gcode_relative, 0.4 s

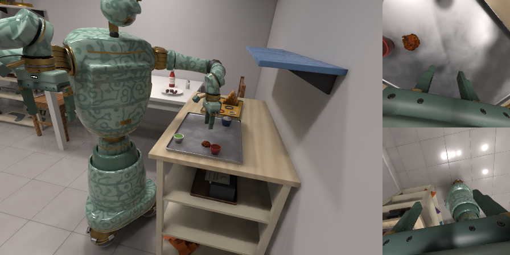R 363 -326 220, 0 0 -100, -82 -58 0, 110. L 477 258 69, -1 1 -100, -85 52 1, 49. Base. Camera 991 -428 460, -60 66 -44, 71 70 8

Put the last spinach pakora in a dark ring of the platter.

T2 G91 G1 X48.1 Y-64.8 Z-4.8 A-0.2 B0.3 C-13.1 S48.7
